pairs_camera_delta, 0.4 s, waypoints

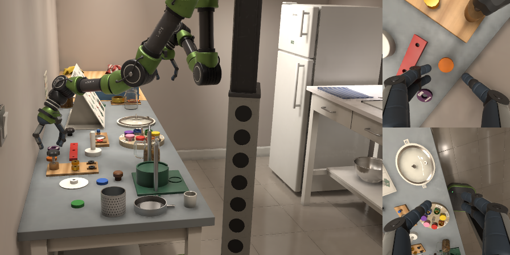R -127 -248 2298, -3 96 28, 100 1 6, 56, tips 0 -37 145, 12 36 147, -12 36 146. L -562 65 1868, -3 96 27, -76 15 -63, 58, tips 0 39 145, 12 -36 147, -12 -37 147. Base. Camera 665, 3 -96 -28

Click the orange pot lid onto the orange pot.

R: position x=+0 y=+0 z=+1 grip=+1 thumb thumb_x=+0 thumb_y=+1 thumb_z=+0 index index_x=+0 index_y=+0 index_z=+0 middle middle_x=+0 middle_y=+0 middle_z=+1 | L: position x=-2 y=+43 z=+11 rotation rx=-0.1 ry=+0.2 rz=-0.2 grip=-8 thumb thumb_x=+0 thumb_y=-5 thumb_z=+0 index index_x=+0 index_y=+5 index_z=-1 middle middle_x=+0 middle_y=+5 middle_z=-1 | base forward=+0 left=+0 turn_left=+0.0
